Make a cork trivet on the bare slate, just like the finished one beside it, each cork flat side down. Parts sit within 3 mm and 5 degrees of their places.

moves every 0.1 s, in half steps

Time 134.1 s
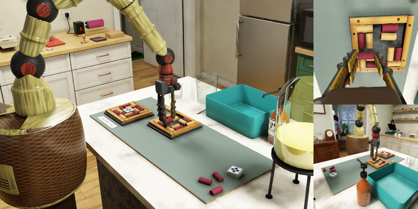C524 R503686644500600499581500559044e441534625

R499506504
R497502500
R497500500
hold
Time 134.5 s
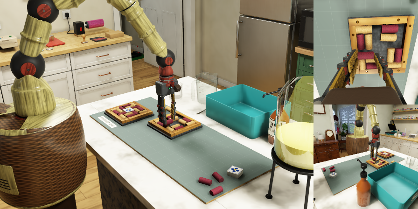C524 R503687645500600500581500558044e441535625

hold
hold
hold
R497500497
R496504499
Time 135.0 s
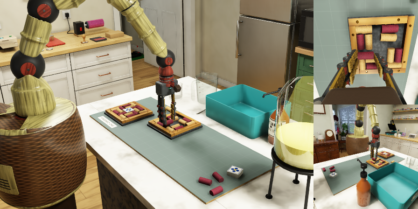C524 R503688644500600500581500558044e442535625

R496506499
R497508500
R497508500
R496508499
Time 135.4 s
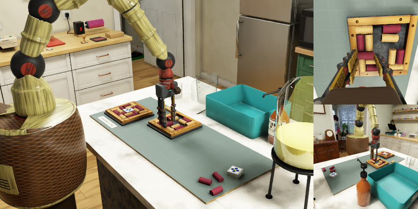C524 R503690645500600500581500558044e443537625

R497506497
R496506496
R496506499
R497504500500500500512
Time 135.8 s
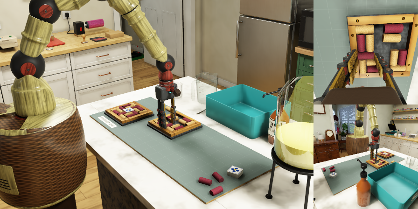C524 R502692644500600500581500558044e444538625

R497502500
hold
hold
hold
